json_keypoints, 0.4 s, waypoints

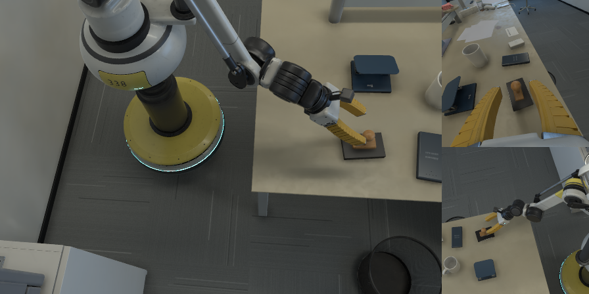R 315 670 127, 5 72 -69, 100 -6 0, 63. Camera 752 439 1016, -38 -12 -92, -8 99 -10
{"arm": {"points": [309.3, 583.3, 209.5, 273.6, 672.8, 126.8, 356.3, 667.5, 126.9]}}

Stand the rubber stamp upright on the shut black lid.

{"arm": {"points": [308.5, 563.9, 254.9, 273.0, 653.4, 172.3, 355.3, 648.2, 172.4]}}
